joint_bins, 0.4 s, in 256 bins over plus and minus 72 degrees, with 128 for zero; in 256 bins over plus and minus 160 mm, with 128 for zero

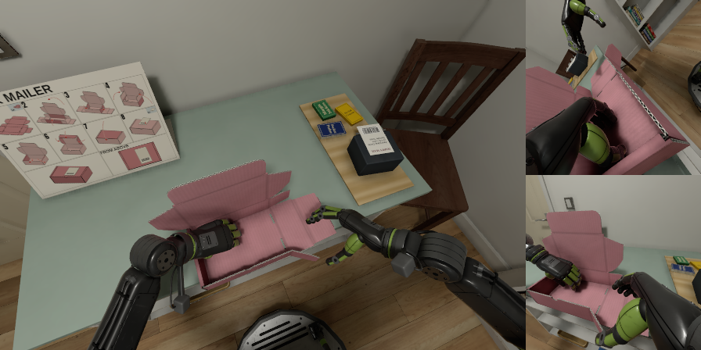R joints -13 42 -5 133 47 -51 42, 370 -153 917, 7 64 -77, 99 1 10, 83, tips 15 -2 125, 21 96 125, 4 96 125, -12 96 122, -28 97 106. L joints 32 27 -42 93 65 -68 -58, 465 75 818, 20 -2 -98, 0 100 -2, 43, tips 15 -18 124, 21 -75 125, 4 -76 125, -13 -77 122, -28 -78 110. Torso joints 451. Base. Camera 287 24 1471, 46 -17 -87, -35 -94 0

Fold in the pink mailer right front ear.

133 122 111 98 152 156 102 186 128 136 129 128 123 129 128 125 128 128 125 128 128 126 129 128 128 128 128 128 128 128 145 128 128 128 128 127 128 128 128 128 128 128 128 128 128 128 128 128 128 128
